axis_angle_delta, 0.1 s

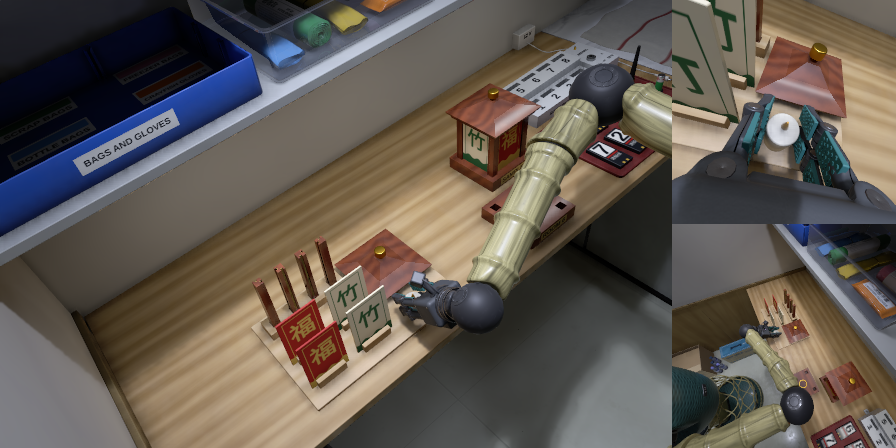R 670 214 955, 77 -2 -64, -2 -100 0, 36. Camera 133 641 1901, 62 -34 -71, -61 -77 -17

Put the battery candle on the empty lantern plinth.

position: 0.0 -0.1 0.3; gripper: 2.7
